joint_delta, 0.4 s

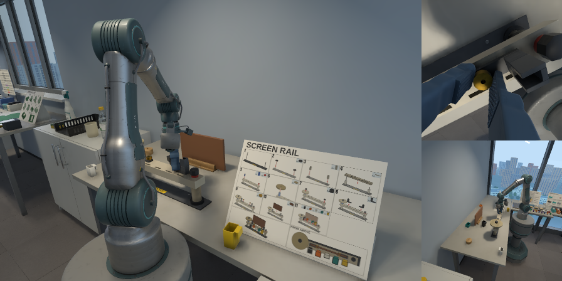R joints -44 9 123 -4 58 -106, 305 243 136, -9 -17 -98, -46 -87 19, 25. Torso joints 63. Base. Camera -145 -645 588, 54 77 -34, 80 -59 -7

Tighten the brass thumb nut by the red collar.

R543500502602498898490 B500500500
